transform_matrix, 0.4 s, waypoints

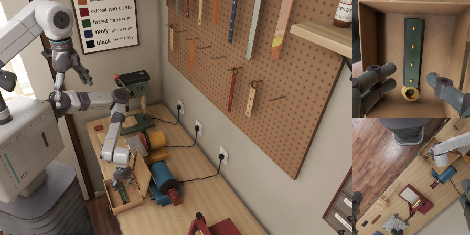R 338 38 775, 0 0 -100, 0 100 0, 126, tips 0 -75 146, 12 74 147, -12 74 147. L 327 223 85, -12 1 -99, 71 70 -8, 40, tips 0 29 146, 12 -28 147, -12 -28 147. Camera 891 -556 1232, -26 76 -60, 94 33 1
right matrix: -1.000 -0.001 -0.001 0.338 -0.001 1.000 -0.002 0.038 0.001 -0.002 -1.000 0.775; gripper: 0.126; thumb: 0.000 -0.075 0.146; index: 0.012 0.074 0.147; middle: -0.012 0.074 0.147
left matrix: -0.695 0.709 -0.122 0.327 0.713 0.701 0.013 0.223 0.095 -0.078 -0.992 0.085; gripper: 0.040; thumb: 0.000 0.029 0.146; index: 0.012 -0.028 0.147; middle: -0.012 -0.028 0.147

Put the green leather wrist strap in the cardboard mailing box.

right matrix: -1.000 -0.001 0.000 0.338 -0.001 1.000 0.000 0.038 0.000 0.000 -1.000 0.775
left matrix: -0.692 0.708 -0.140 0.345 0.713 0.701 0.017 0.187 0.110 -0.088 -0.990 0.174; gripper: 0.070; thumb: 0.000 0.044 0.146; index: 0.012 -0.043 0.147; middle: -0.012 -0.043 0.147
